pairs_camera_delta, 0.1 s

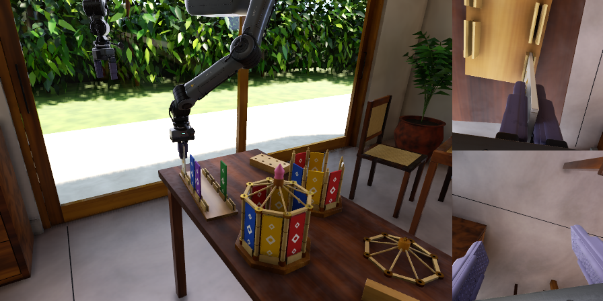R -558 -349 1331, -1 93 38, 84 21 -50, 94. L -188 20 1240, 0 93 38, -92 15 -37, 8. Base. Camera 600, 1 -93 -38

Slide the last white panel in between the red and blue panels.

R: position x=+0 y=+0 z=+0 | L: position x=+0 y=-4 z=-1 rotation rx=+0.1 ry=+0.0 rz=+0.1 grip=-8 | base forward=+0 left=+0 turn_left=+0.0
